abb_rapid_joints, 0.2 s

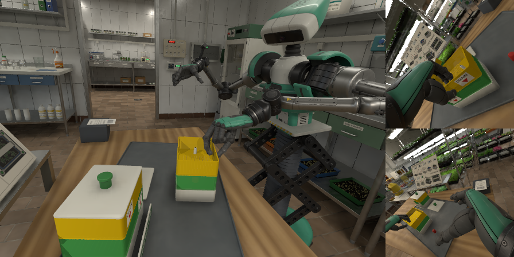R joints 42 47 -19 122 -105 56 -117, 504 -70 276, -3 88 -48, 100 6 4, 96, tips 15 -12 123, 21 106 124, 4 106 125, -13 107 122, -28 104 102. L joints 116 95 -119 135 27 -50 55, 488 336 121, 35 20 -92, -94 12 -33, 14, tips 14 -32 124, 24 -61 125, 6 -61 125, -10 -41 60, -21 -39 55. Torso joints 215. Camera 670 856 388, -20 -92 -34, -98 19 6
T_ROB_R: MoveAbsJ [42.4,47.2,-19.0,122.2,-104.5,56.4,-117.1], vmax, fine, tool0;
T_ROB_R: g_MoveTo 96.0;
T_ROB_R: Set_thumb [14.9,-12.0,123.1];
T_ROB_R: Set_index [21.1,105.6,124.2];
T_ROB_R: Set_middle [3.9,106.3,125.3];
T_ROB_R: Set_ring [-12.6,106.7,121.6];
T_ROB_R: Set_little [-28.1,104.4,102.2];
T_ROB_L: MoveAbsJ [116.2,95.4,-119.1,135.0,26.9,-49.5,54.6], vmax, fine, tool0;
T_ROB_L: g_MoveTo 14.2;
T_ROB_L: Set_thumb [14.5,-32.2,124.0];
T_ROB_L: Set_index [23.6,-61.5,125.4];
T_ROB_L: Set_middle [6.1,-61.2,125.1];
T_ROB_L: Set_ring [-9.7,-41.0,59.7];
T_ROB_L: Set_little [-21.5,-39.5,54.7];
Set_torso [215.1];

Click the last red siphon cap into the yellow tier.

T_ROB_L: MoveAbsJ [116.3,95.5,-118.8,135.1,27.5,-49.8,54.1], vmax, fine, tool0;
T_ROB_L: g_MoveTo 14.4;
T_ROB_L: Set_thumb [14.8,-32.3,124.5];
T_ROB_L: Set_index [23.4,-61.3,125.5];
T_ROB_L: Set_middle [6.0,-61.5,125.1];
T_ROB_L: Set_ring [-9.8,-40.8,61.3];
T_ROB_L: Set_little [-20.8,-39.2,56.6];
